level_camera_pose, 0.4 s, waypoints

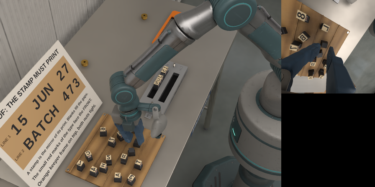R -3 1067 722, 19 98 -5, 94 -20 -28, 24. Base. Camera 1129, 0 76 66, 100 0 0
R499767431519598495594480472024 B500500500

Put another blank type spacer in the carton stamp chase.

R499770430
